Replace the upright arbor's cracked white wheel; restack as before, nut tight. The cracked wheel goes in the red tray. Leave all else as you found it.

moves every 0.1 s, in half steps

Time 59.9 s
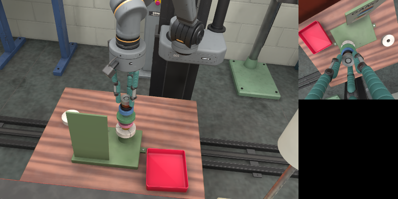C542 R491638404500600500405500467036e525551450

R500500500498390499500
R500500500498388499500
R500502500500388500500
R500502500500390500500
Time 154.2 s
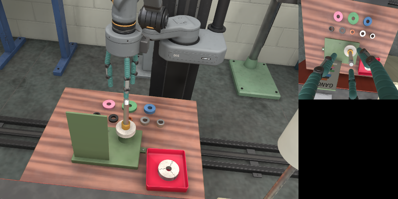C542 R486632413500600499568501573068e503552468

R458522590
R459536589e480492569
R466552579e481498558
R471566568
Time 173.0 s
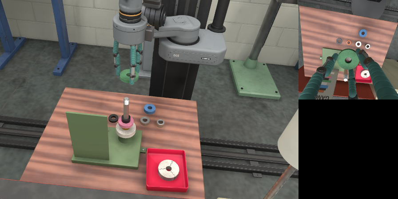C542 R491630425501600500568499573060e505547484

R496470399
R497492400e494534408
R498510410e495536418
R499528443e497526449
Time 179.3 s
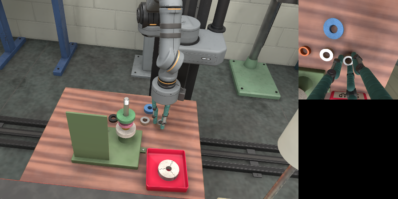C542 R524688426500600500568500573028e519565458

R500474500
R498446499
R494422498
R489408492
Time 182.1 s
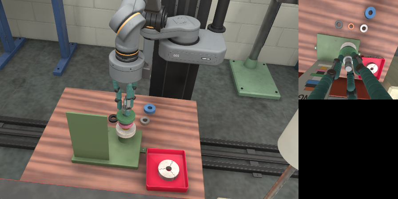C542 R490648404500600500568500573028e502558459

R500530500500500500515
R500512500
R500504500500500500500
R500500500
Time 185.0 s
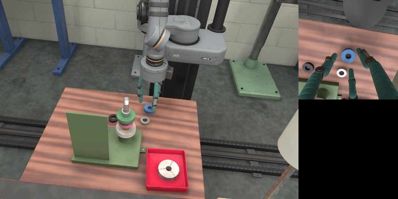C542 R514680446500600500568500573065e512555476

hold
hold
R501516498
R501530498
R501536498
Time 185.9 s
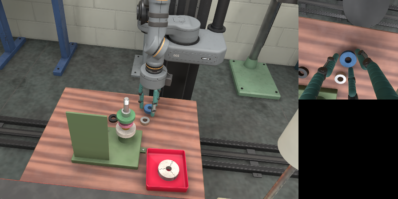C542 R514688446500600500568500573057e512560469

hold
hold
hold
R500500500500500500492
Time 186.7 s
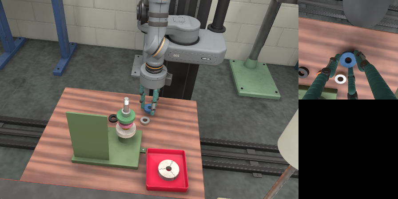C542 R514686446500600500568500573046e512558471

R494418491
R491406481
R485400470
R481400465
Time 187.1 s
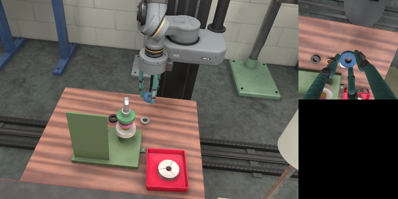C542 R511666442501600500568500573046e510549483

R481402462
R481404462
R478404458
R475406453
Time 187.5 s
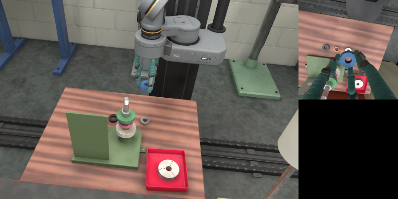C542 R507645434501600500568499573046e509546488

R469418444
R463430432
R459448419
R455464412499500502500
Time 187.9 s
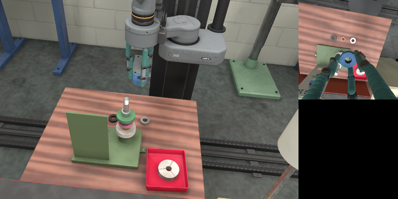C542 R499629420501600501568499573046e508547477

R453488410e480536417
R456508420
R470528449
R487542476
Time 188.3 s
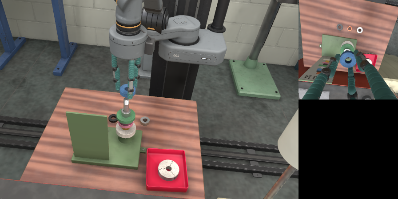C542 R491630404501600501568499573046e504555462

R497540493
R500530500
R500516500
hold
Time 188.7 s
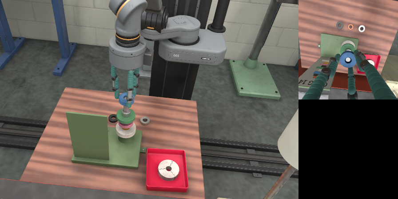C542 R491637404500600500568500573046e503556461

hold
R498514499
R498532499
R500542500
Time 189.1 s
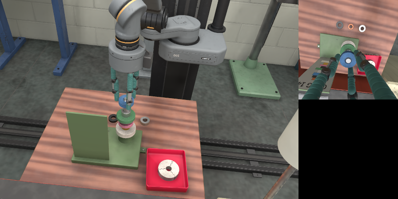C542 R490640404500600500568500573046e503556460

R500546500
R500534500
R500522500500500500515
R500510500
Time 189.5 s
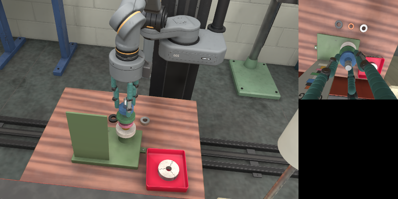C542 R490647404500600500568500573048e503558459

hold
hold
hold
hold
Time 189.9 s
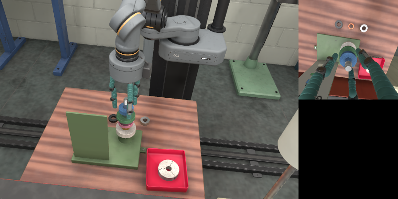C542 R491648404500600500568500573061e502558459

R500472500
R499444502500500500495
R495426511
R486424527
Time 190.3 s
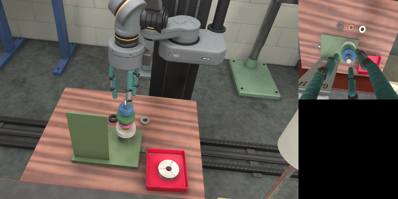C542 R490635405500600500568500573056e503555462

R472454556
R459494582
R454528590
R457552582
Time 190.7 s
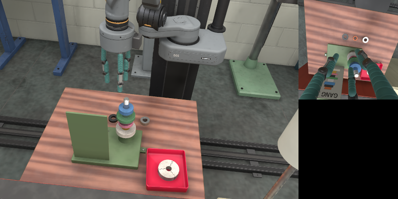C542 R482634420500600500568500573056e501550475

R470576560
R482594539e480516515
R489604522
R494606513
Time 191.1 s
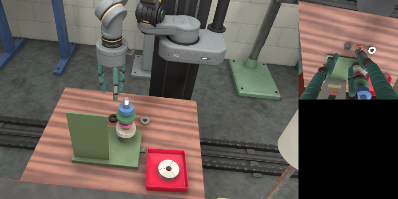C542 R477656430500600500568500573056e496553479

R497608505
R498606503
R498586503
R498564503
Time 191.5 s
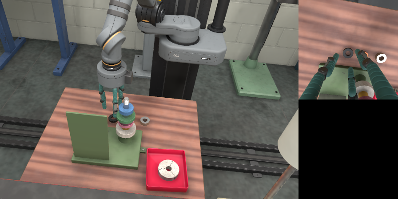C542 R477677431500600501568499573056e492561471

R499534502
R500510500
hold
hold
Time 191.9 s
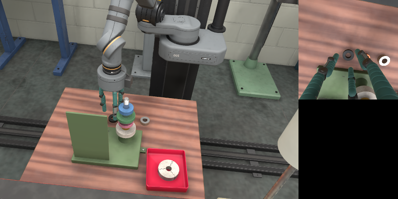C542 R477680431500600500568500573056e491563469

R500516500
R500532500
R501536498
R501532498500500500475
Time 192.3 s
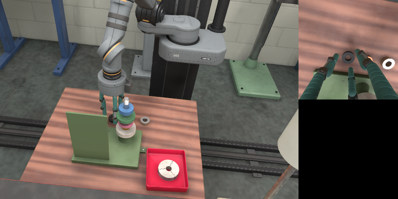C542 R477686431500600500568500573056e490566466

R500520500
R498508499
hold
hold
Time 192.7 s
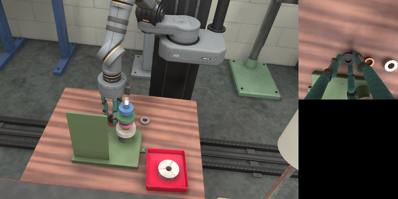C542 R477688431500600500568500573038e490568465

R500500500
hold
R500500500500500500492
hold
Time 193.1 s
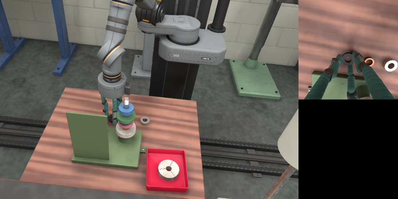C542 R477688431500600500568500573038e490568465

hold
R500472500
R500440500
R503412500
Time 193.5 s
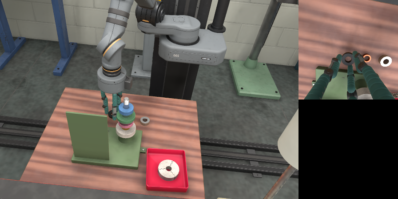C542 R477680431500600500568500573038e491564468

R503396495500500500500
R503390492e520458544
R504388491e520466541
R505390493
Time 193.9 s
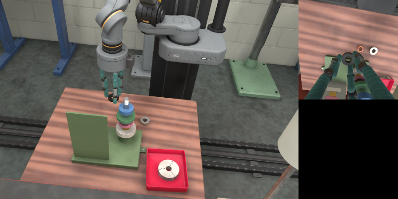C542 R477659430500600500568500573038e495555477

R505390489
R512394476
R518402461
R530420438
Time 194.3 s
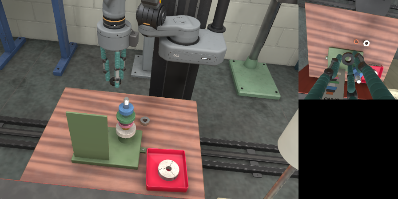C542 R481633423500600499568500573038e499550479

R541442421
R545472412
R544496414
R529524442
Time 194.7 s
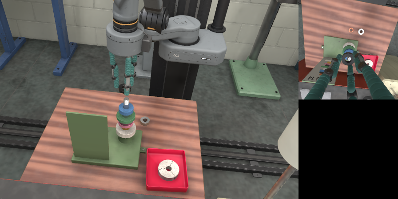C542 R490629406500600501568499573038e504553464

R512542472
R503542492
R500532500
R500516500
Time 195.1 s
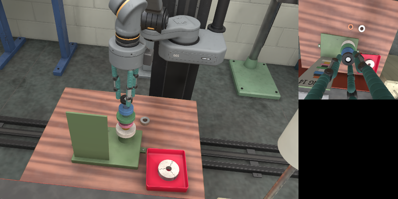C542 R491637404500600500568500573038e504555461

hold
R500500500
hold
R500502500
R500518500
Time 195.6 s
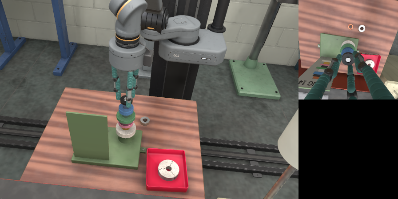C542 R491638404500600500568500573038e504556461

R500532500
R500532500
R500526500500500500515
hold
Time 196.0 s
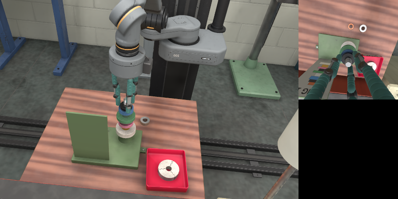C542 R491644404500600500568500573039e503557460

R500504500
R500500500
hold
hold
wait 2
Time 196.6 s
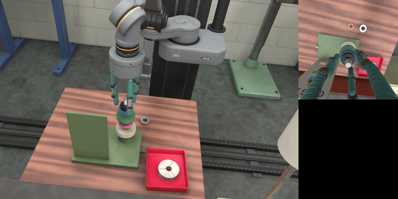C542 R491644404500600500568500573053e503557460

R500472500
R500444503500500500492
R501428516e503486527
R502430536500500500500
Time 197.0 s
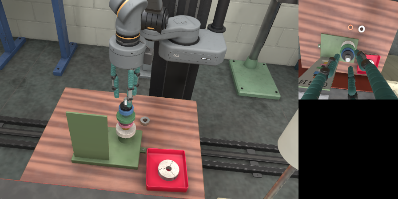C542 R491634405500600500568500573047e504555463

R503462568
R506502592
R506538595
R505564582
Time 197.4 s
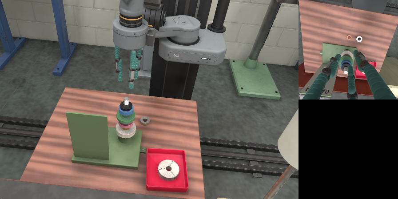C542 R492633422500600499568501573045e504549479

R503586554
R502600528
R500608510
R499606502
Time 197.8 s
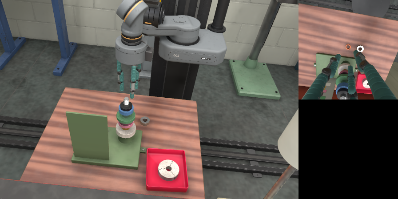C542 R492654430500600500568500573045e503550480

R500606500
R500604500
R500586497e490542466
R500564497e492536473
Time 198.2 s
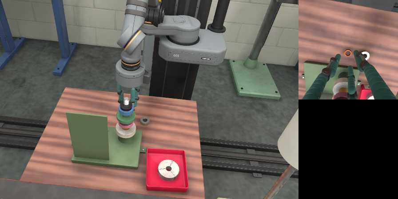C542 R492676430500600501568499573045e500559470

R500534500
hold
hold
hold
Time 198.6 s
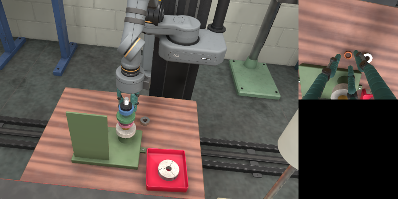C542 R492680430500600500568500573045e500561468

R500516500
R500532500
R500536497
R500532497500500500475
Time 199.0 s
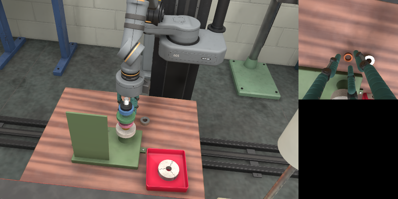C542 R492686430500600500568500573045e499564465

R500520500
R500508500
R500502500
hold
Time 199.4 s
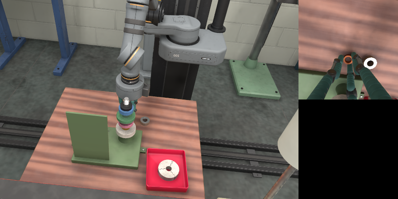C542 R492688430500600500568500573028e499566463

hold
hold
R500500500500500500492
hold
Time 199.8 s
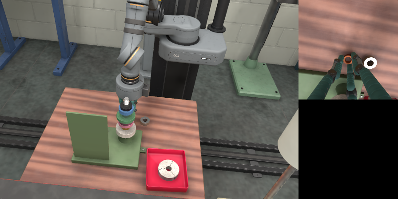C542 R492688430500600500568500573026e499566463

hold
R500474500
R500442500
R500414500
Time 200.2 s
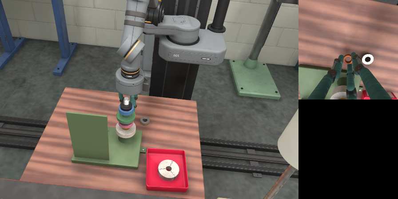C542 R492680430500600500568500573026e500562466

R500398500500500500500
R500392497
R501390498
R500392497
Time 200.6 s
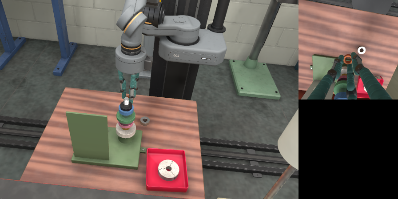C542 R492656429500600499568501573026e502552478

R499392494
R500394483
R500400466
R497418439
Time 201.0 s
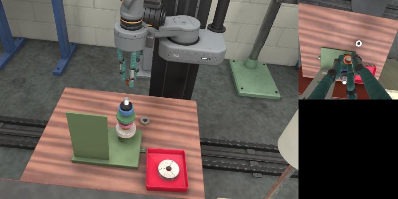C542 R492634424500600499568500573026e505548482

R495440418
R494470405
R494496408e494538412
R495524438
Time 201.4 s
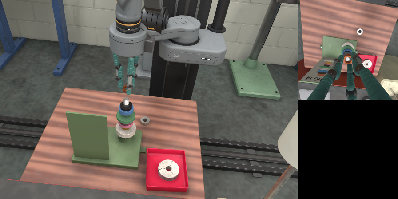C542 R491629406500600501568499573026e504553464

R497542473
R499542492
R501532498
R500518500
